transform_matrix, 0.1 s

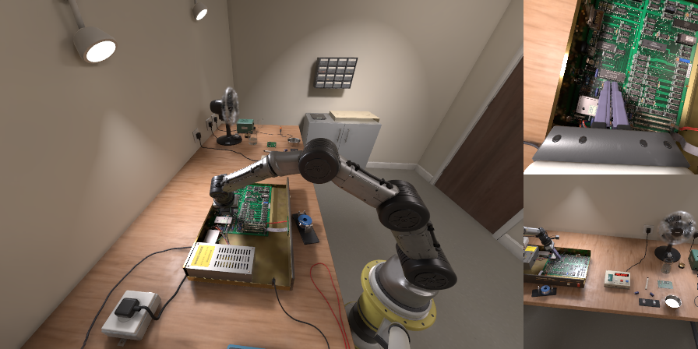R 545 214 43, 36 -27 -89, -60 -80 0, 2. Camera 68 443 576, 64 -53 -56, -64 -77 0
matrix: 0.714 -0.599 0.362 0.545 -0.535 -0.801 -0.269 0.214 0.451 -0.002 -0.893 0.043; gripper: 0.002

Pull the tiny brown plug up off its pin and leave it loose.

gripper: 0.025
